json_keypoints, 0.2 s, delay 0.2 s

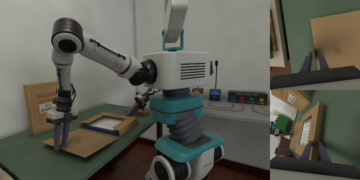R 397 113 43, -8 83 -56, 33 -51 -80, 29. L 204 570 49, -1 19 -98, 53 -83 -16, 26. Base. Camera -534 579 407, 86 -49 -17, -50 -87 -3
{"right": {"points": [406.6, 13.7, 110.4, 389.1, 125.4, 63.1, 405.2, 100.4, 23.8]}, "left": {"points": [205.6, 548.1, 166.6, 216.5, 551.2, 45.0, 192.2, 589.6, 52.5]}, "base": [0.0, 0.0, 0.000]}

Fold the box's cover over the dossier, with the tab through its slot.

{"right": {"points": [406.8, 13.5, 105.6, 389.8, 124.0, 55.8, 405.8, 98.8, 17.9]}, "left": {"points": [206.9, 548.2, 166.5, 229.7, 532.8, 41.0, 180.6, 608.9, 56.4]}, "base": [-0.2, 0.1, 0.000]}
